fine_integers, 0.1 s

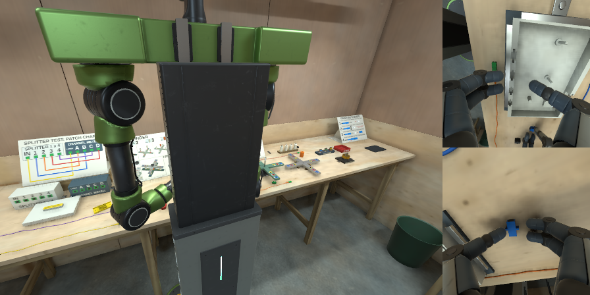R 397 -268 827, 2 5 -100, -27 -96 -6, 29, tips 0 -24 129, 12 23 131, -12 23 131. L 320 -42 869, 0 0 -100, 100 -1 0, 37, tips 0 28 129, 12 -26 130, -12 -26 131. Base. Camera -506 131 1543, 84 -33 -42, -36 -93 1
39741,-26811,82677,-30575,4188,-220,2935,0,-2380,12936,1152,2268,13096,-1152,2261,13076,31991,-4239,86851,22321,22092,11,3709,0,2782,12948,1151,-2639,13030,-1152,-2634,13087,0,0,0

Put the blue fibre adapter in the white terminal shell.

39792,-26728,84279,-30572,4181,-202,2947,0,-2387,12929,1152,2279,13087,-1152,2272,13067,31988,-4225,86852,22324,22094,12,3714,0,2787,12941,1152,-2649,13021,-1151,-2630,13078,-4,0,1
